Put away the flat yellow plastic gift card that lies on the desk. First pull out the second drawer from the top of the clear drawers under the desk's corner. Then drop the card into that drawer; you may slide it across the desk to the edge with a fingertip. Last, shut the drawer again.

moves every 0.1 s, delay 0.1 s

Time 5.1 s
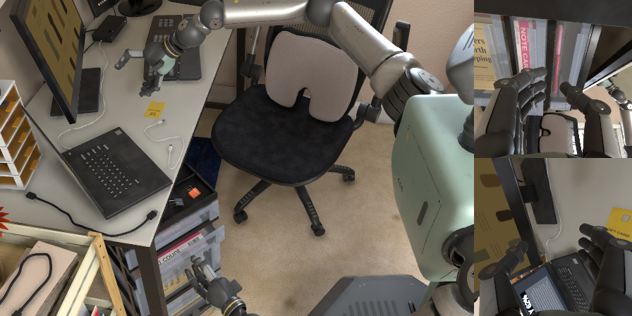C546 R422716538423564506564577495080t500451645i523548646m500548646r477548646e553662534 L470794430438500579500400500020t500520645i523482647m500482647r477481647e540741329

R501515499e498519498 L500516499e498518499
R501509500e498514498 L500510499e497514496
R501501499e498506498 Le498506497
hold
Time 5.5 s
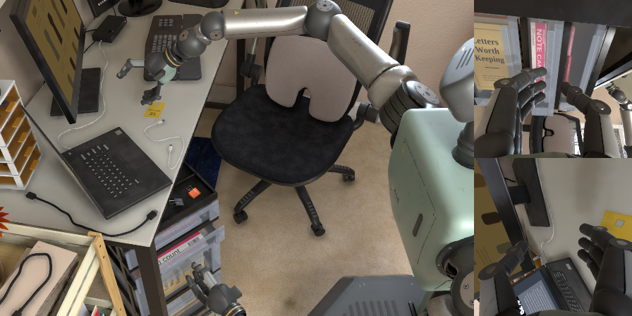C546 R422722538423564506564577495080t500451645i523548646m500548646r477548646e553667534 L470800430438500579500400500020t500520645i523482647m500482647r477481647e540746328

hold
hold
L501499500
L499500503
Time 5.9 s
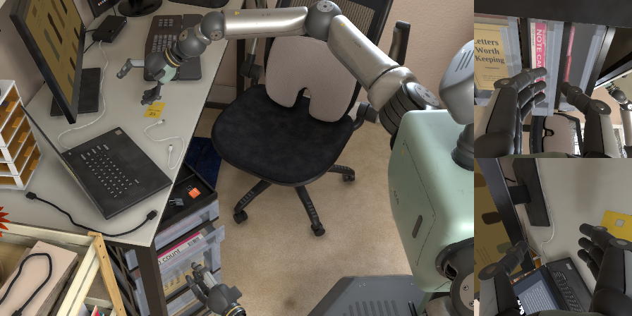C546 R422721538423564506564577495080t500451645i523548646m500548646r477548646e553667534 L470800430438500579500400500020t500520645i523482647m500482647r477481647e539746327

L496503507
L493505513
L490506518
L489504518
